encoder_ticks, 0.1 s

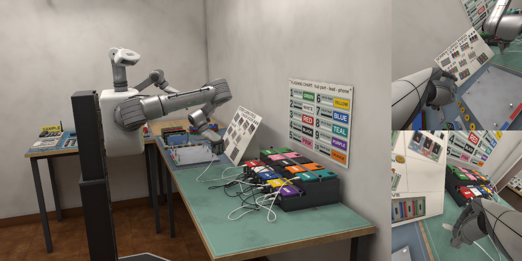R joints 100 16 -99 92 -105 92 -24, 527 54 78, 11 10 -99, 56 -83 -2, 0, tips 18 44 123, 20 57 124, 7 48 70, -11 46 63. L joints -21 79 49 125 -87 83 -170, 378 428 283, 0 -1 -100, -97 23 0, 0, tips 27 -86 102, 31 -119 131, 6 -43 70, -10 -41 63. Torso joints 709. Base. Camera 37 -1549 633, 22 95 -24, 97 -24 -5
3186,2228,927,3098,853,3094,1779,0,18,44,123,20,57,124,7,48,70,-11,46,63,1811,2949,2610,3466,1052,2988,118,0,27,-86,102,31,-119,131,6,-43,70,-10,-41,63,709,0,0,2048

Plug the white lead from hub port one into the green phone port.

3184,2298,928,3095,894,3122,1807,0,19,53,119,21,50,120,7,49,68,-11,46,61,1811,2950,2610,3466,1052,2988,119,0,27,-85,103,31,-119,131,6,-43,69,-10,-41,63,709,0,0,2048
